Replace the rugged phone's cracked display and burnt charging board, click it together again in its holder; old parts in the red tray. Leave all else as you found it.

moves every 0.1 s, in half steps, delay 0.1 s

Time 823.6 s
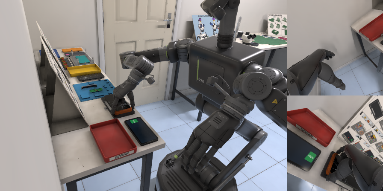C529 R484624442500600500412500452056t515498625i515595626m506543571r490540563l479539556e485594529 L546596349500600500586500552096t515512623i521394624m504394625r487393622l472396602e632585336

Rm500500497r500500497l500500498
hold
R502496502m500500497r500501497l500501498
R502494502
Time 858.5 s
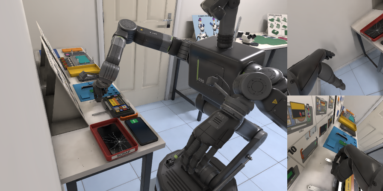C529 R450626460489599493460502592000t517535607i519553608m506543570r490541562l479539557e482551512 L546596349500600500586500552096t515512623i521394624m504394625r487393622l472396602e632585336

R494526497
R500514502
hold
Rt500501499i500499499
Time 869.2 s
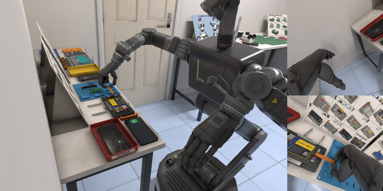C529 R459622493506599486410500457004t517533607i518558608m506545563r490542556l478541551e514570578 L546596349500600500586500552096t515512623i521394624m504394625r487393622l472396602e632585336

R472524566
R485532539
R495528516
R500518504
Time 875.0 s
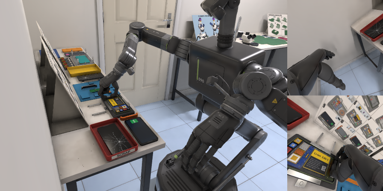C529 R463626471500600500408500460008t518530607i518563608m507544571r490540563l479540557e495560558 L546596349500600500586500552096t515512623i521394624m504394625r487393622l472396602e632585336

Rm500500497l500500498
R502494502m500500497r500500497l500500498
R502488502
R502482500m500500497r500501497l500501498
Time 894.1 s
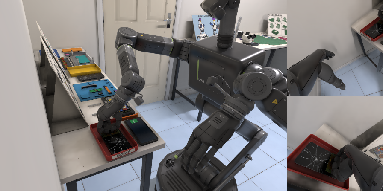C529 R474627404502600497410500457000t517535607i519555608m506545562r490543556l478542551e483557492 L546596349500600500586500552096t515512623i521394624m504394625r487393622l472396602e632585336

Rt501507497i501494497
Rt500502499i500498499
Rt500499500i500501500
Rt500498500
Rt500497500i500503500
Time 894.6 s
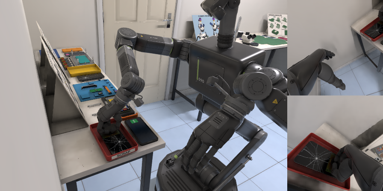C529 R474628404501600497410500457000t517535607i519555608m506545562r490543556l478542551e483557493 L546596349500600500586500552096t515512623i521394624m504394625r487393622l472396602e632585336

Rt500497500i499506500m500499504r500498502l500499501
Rt500499500i499505500m500499506r500499504l501498505
Rt500501500m500500506r500499503l500499503
Rm500500506r500499506l501499505
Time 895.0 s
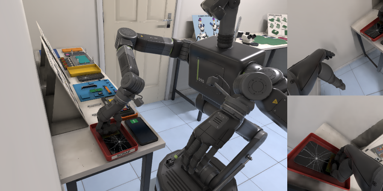C529 R474628404501600497410500457005t517532607i518561608m506544567r490541559l478540554e483557493 L546596349500600500586500552096t515512623i521394624m504394625r487393622l472396602e632585336

Rm500500502l500499504
Rm500500502r500499504
Rm500500502r500500502l500500502
Rr500500502
Rm500500502l501500501
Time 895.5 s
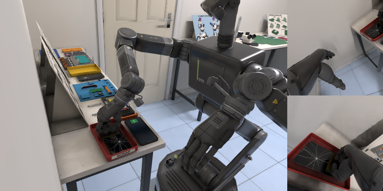C529 R474628404501600497410500457004t517533607i518561608m506544572r490540565l478539559e483557493 L546596349500600500586500552096t515512623i521394624m504394625r487393622l472396602e632585336

R500494502
R500484502m500500501
R500474502m500500501
R502468502
R499472514
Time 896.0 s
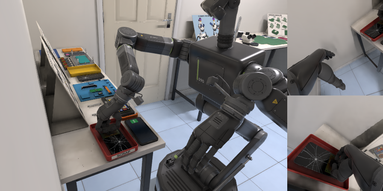C529 R474626404501600497410500457004t517533607i518561608m507544574r490540566l479539559e483556493 L546596349500600500586500552096t515512623i521394624m504394625r487393622l472396602e632585336

R491478531e497484530
R481486557e493486554
R473492580500502500500e494486572
R467496600502502500500e494494594
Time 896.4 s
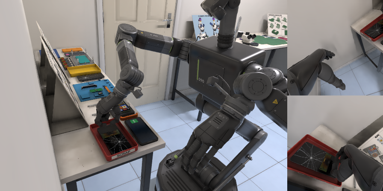C529 R472621410501600497410500457004t517533607i518561608m507544574r490540566l479539559e483553499 L546596348500600500586500552096t515512623i521394624m504394625r487393622l472396602e632585336

R463496607
R462498613502500500500
R462498613502502500500
R462498613
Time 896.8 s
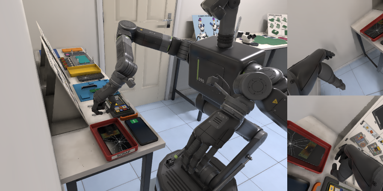C529 R465621430501600498409500458004t517533607i518561608m507544574r490540566l479539559e482553519 L546596349500600500586500552096t515512623i521394624m504394625r487393622l472396602e632585336

R462498613
R462498613502500502500e531514601
R462498613502502502500e538514598
R462498611502502500500e542514592
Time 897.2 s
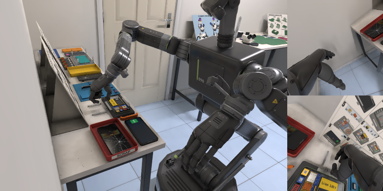C529 R457621452500600498409500459004t517533607i518561608m507544574r490540566l479539559e487555541 L546596349500600500586500552096t515512623i521394624m504394625r487393622l472396602e632585336

R462498613502502500500
R462498611
R462500611502502500500
R465502605502502500500
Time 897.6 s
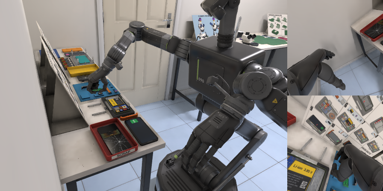C529 R449621474500600499409499460004t517533607i518561608m507544574r490540566l479539559e496560559 L546596349500600500586500552096t515512623i521394624m504394625r487393622l472396602e632585336

R468504594
R478510572
R486516545
R494516522
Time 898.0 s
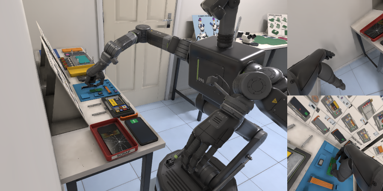C529 R442622493500600500408500460004t517533607i518561608m507544574r490540566l479539559e505565570 L546596349500600500586500552096t515512623i521394624m504394625r487393622l472396602e632585336

R497510508
R500504502
hold
hold
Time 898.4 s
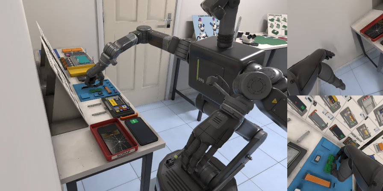C529 R441625495500600500408500460004t517533607i518561608m507544574r490540566l479539559e506566571 L546596349500600500586500552096t515512623i521394624m504394625r487393622l472396602e632585336

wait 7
R504498498
hold
hold
hold
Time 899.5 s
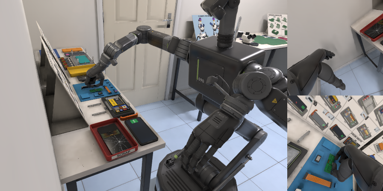C529 R441625495500600500408500460004t517533607i518561608m507544574r490540566l479539559e506566571 L546596349500600500586500552096t515512623i521394624m504394625r487393622l472396602e632585336

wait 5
R502506500
R502514498
R502516500502502500500
R500512500
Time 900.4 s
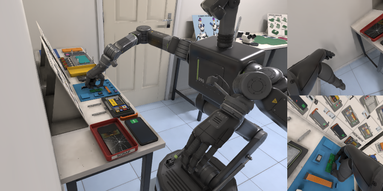C529 R441627495500600500408500460004t517533607i518561608m507544574r490540566l479539559e505566571 L546596349500600500586500552096t515512623i521394624m504394625r487393622l472396602e632585336

hold
hold
hold
Rt501504500i501494500
hold
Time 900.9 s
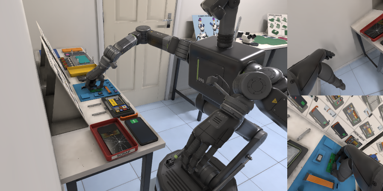C529 R441629495500600501408500461004t517534607i518561608m507544574r490540566l479539559e505566571 L546596349500600500586500552096t515512623i521394624m504394625r487393622l472396602e632585336

Ri501494500
Rt500498499i500499499
Rt500501497i500497497m500500499r500500499l500500499
Ri500497497m500500497r500500497l500500498
Rt500504498i501496498l500500497
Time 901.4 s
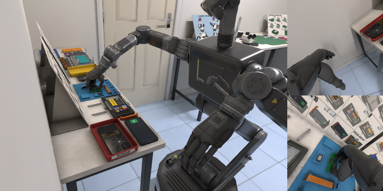C529 R441629495500600501408500461000t518535606i519556608m507544574r490540566l479539559e505567571 L546596349500600500586500552096t515512623i521394624m504394625r487393622l472396602e632585336

Ri501495498m500500497r500500497
R502494500t500505498m500500497r500500497l500500498
R502488500t501506497i501494497m500500497r500500497l501501498
R502482500t501507497i501493497m500500497r500500497l501501498
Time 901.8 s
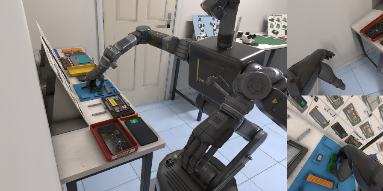C529 R441629495500600501408500461000t518535606i519555607m507544570r490540562l479539556e505566571 L546596349500600500586500552096t515512623i521394624m504394625r487393622l472396602e632585336

R502476500t500508496i501493496m500500497r500501497l500501498
R502478500i501492496m500500497l500500498
hold
Rt501509496m500500497r500501498l500501498
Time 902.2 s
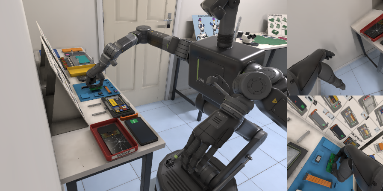C529 R441625495500600501408500461000t518535606i519555608m507544566r490541558l479541553e505566571 L546596349500600500586500552096t515512623i521394624m504394625r487393622l472396602e632585336

hold
hold
R508488495i502492495m500501499r499501499
R519480486
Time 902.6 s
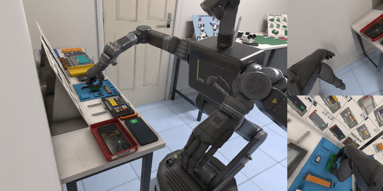C529 R441625495500600501408500461000t518535606i519555608m507544563r490542557l478542551e505566571 L546596349500600500586500552096t515512623i521394624m504394625r487393622l472396602e632585336

R541480469498498502500
R560488453e491490493
R575492440498500500500e485484485
R582494433498500500500e478482476
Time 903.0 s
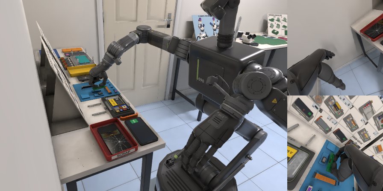C529 R448622490499600500408499460000t518536606i520555608m507545562r490542556l478542551e505565571 L546596349500600500586500552096t515512623i521394624m504394625r487393622l472396602e632585336

R578500437496500500500e474484472
R567506446
R547510464
R530512477
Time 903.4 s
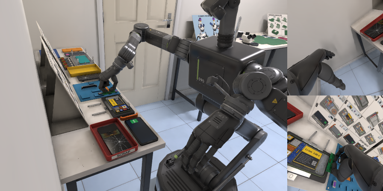C529 R463622477499600498408498461000t518536606i520555608m507545562r490542556l478542551e500562565 L546596349500600500586500552096t515512623i521394624m504394625r487393622l472396602e632585336

R513510491
R504506496
hold
hold
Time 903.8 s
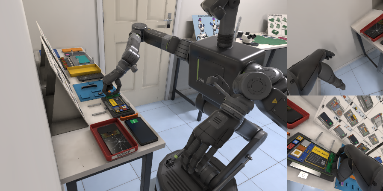C529 R466624474499600498408498461000t518536606i520555608m507545562r490542556l478542551e498562563 L546596349500600500586500552096t515512623i521394624m504394625r487393622l472396602e632585336

R502498502
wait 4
R502500502500500502500
R502502502500502504500
R502504502500504504500
R502504502
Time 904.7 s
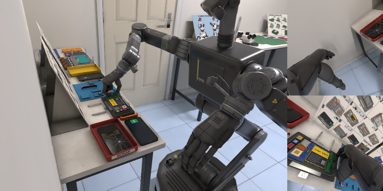C529 R467625474498600498408498461000t518536606i520555608m507545562r490542556l478542551e498562563 L546596349500600500586500552096t515512623i521394624m504394625r487393622l472396602e632585336

R502504502
R502504502
hold
R502504500
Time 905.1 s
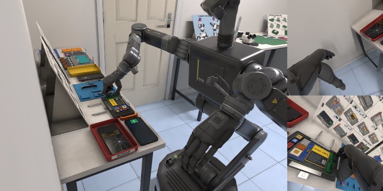C529 R467626475497600498407497462000t518536606i520555608m507545562r490542556l478542551e498563563 L546596349500600500586500552096t515512623i521394624m504394625r487393622l472396602e632585336

R502504500
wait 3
Rt500504498i500496497
Rt500500501i500499500
Rt500499500i500501500
Rt500498500i500502500
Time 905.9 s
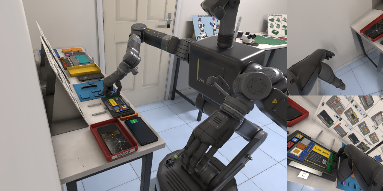C529 R467627475497600498407497462000t518535606i519555608m507545562r490542556l478542551e498563563 L546596349500600500586500552096t515512623i521394624m504394625r487393622l472396602e632585336

Rt500497500i500503500
Rt500496500i500504500
hold
hold
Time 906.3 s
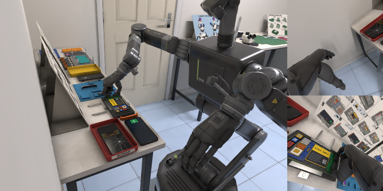C529 R467627475497600498407497462005t518532606i520558608m507545562r490542556l478542551e498563563 L546596349500600500586500552096t515512623i521394624m504394625r487393622l472396602e632585336

R500492500i500501500m500500501r500500501l500500501
R502482500t500502500i499502500m500499505r500500503
R503474512i499501500m500498507r500499503l501498505
R509474535500498500500m500498508r500498507l500499503
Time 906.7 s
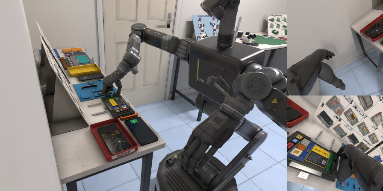C529 R467625475497600498407497462006t518532606i519560608m507544566r490542558l478542552e498562563 L546596349500600500586500552096t515512623i521394624m504394625r487393622l472396602e632585336

R513480557502498498500t500496500i499504500m500500506r500499505l501497504
R517490576502498496500m499501504l501498503
R516502572502498496500r500500502l501499503
R513510553m500500501r500500502
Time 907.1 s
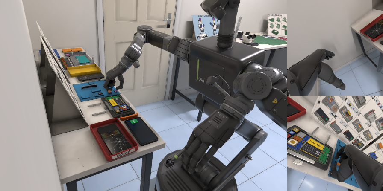C529 R469622486499600499408498461010t518529606i518564608m506544573r490541564l479538558e507566572 L546596349500600500586500552096t515512623i521394624m504394625r487393622l472396602e632585336

R508512529m500500501r500500502
R503510512l500501501
R502506502
hold
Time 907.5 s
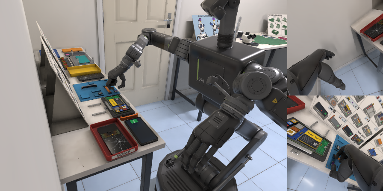C529 R470625492499600500408499460011t518529606i518565608m506544574r490540566l479539559e514570578 L546596349500600500586500552096t515512623i521394624m504394625r487393622l472396602e632585336

Rt499500500
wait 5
R500506500500500498500
R500514502
R500518502
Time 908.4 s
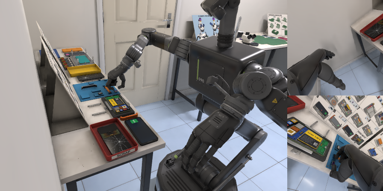C529 R470625492499600500408499461011t517529606i518565608m506544574r490540566l479539559e514570578 L546596349500600500586500552096t515512623i521394624m504394625r487393622l472396602e632585336

R500512500
R502506500
hold
hold
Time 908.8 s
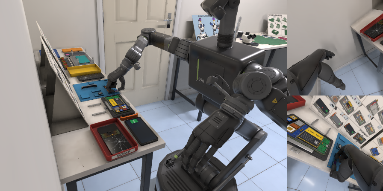C529 R470628492500600500408500461011t517529606i518565608m506544574r490540566l479539559e513570578 L546596349500600500586500552096t515512623i521394624m504394625r487393622l472396602e632585336

Rt500503500i500497500
Rt500505500i500495500
Ri500495500
Ri500494500
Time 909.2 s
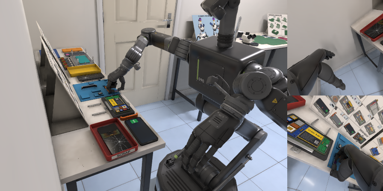C529 R470628492500600500408500461006t517532607i518562608m506544574r490540566l479539559e513571578 L546596349500600500586500552096t515512623i521394624m504394625r487393622l472396602e632585336

Rt501499499i501498498
Rt501502498i501496497m500500498r500500498l500500499
Rt501505497i501494496m500500497r500500497l501500497
Rt500506497m500500497r500500497
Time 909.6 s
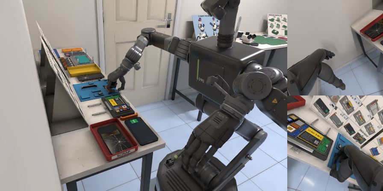C529 R470628492500600500408500461007t518530607i518560608m506544574r490540566l478539559e513571578 L546596349500600500586500552096t515512623i521394624m504394625r487393622l472396602e632585336

Rt500507497i501493497m500500497r500500497l501501497
Rm500500497r500500497
Rm500500497r500500497l500500498
R500494500m500500497r500500497l500500498
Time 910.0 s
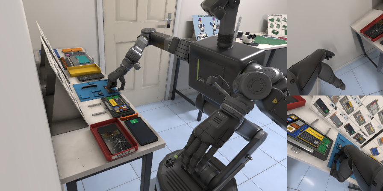C529 R470628492500600500408500461006t518531607i518561608m506544569r490540561l479540555e513571578 L546596349500600500586500552096t515512623i521394624m504394625r487393622l472396602e632585336

R500488500
R500482500m500500497r500501497l500501498
R502480500
R502486500m500500497l500501498
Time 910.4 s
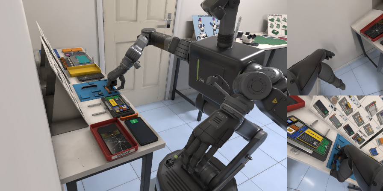C529 R470626492500600500408500461006t518531607i518561608m506544565r490541558l478541553e514570578 L546596349500600500586500552096t515512623i521394624m504394625r487393622l472396602e632585336

R502492500t500507496m500501498r500501499
hold
hold
Rr500501499
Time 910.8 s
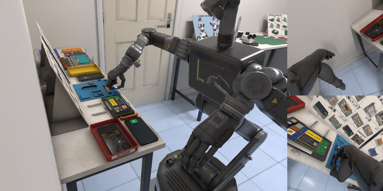C529 R470625492500600500408500461007t518531607i518561608m506545563r490542557l478541551e514570578 L546596349500600500586500552096t515512623i521394624m504394625r487393622l472396602e632585336

R502494496
R501486490
R502482472500498500500
R504486452498494500500
R505494438498490498500
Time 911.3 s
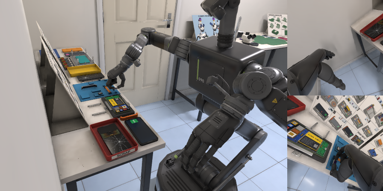C529 R470623490500600500408500460007t518531607i518561608m506545563r490543556l478542551e512569577 L546596349500600500586500552096t515512623i521394624m504394625r487393622l472396602e632585336

R506500436496490498500e450470453
R505506448496492500500e461472460
R503510466e476484472
R503512484
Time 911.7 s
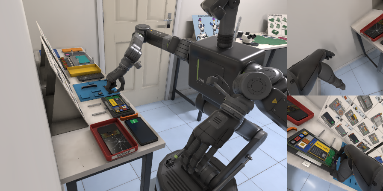C529 R471623478501600498411500455007t518531607i518561608m506545563r490543556l478542551e503564568 L546596349500600500586500552096t515512623i521394624m504394625r487393622l472396602e632585336

R503508494500500500500
R502504500
hold
hold
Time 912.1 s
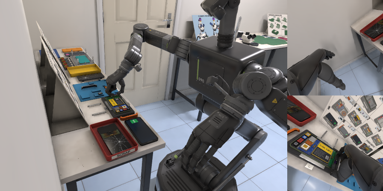C529 R471625475501600498411500454007t518531607i518561608m506545563r490543556l478542551e501563566 L546596349500600500586500552096t515512623i521394624m504394625r487393622l472396602e632585336

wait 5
R502502502
R502504502498502500500
R502506502
R502504500
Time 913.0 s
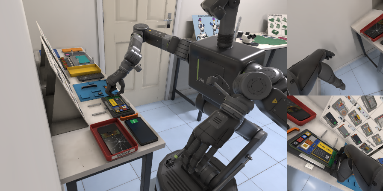C529 R471626476501600498411500454007t518531607i518561608m506545563r490543556l478542551e501563566 L546596349500600500586500552096t515512623i521394624m504394625r487393622l472396602e632585336

hold
Rt499505497i501495498
Rt500502499i501498499
Rt500499500i500501500
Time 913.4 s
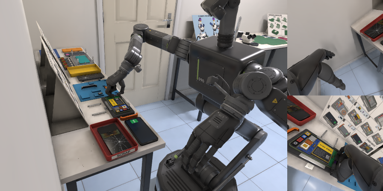C529 R471626475501600497411500455007t518531607i518561608m506545563r490543556l478542551e501564566 L546596349500600500586500552096t515512623i521394624m504394625r487393622l472396602e632585336

Rt500498500
Rt500497500i499502500
Ri499504500m500499504r500500503l500500502
Rm500498507r500499504l500499503
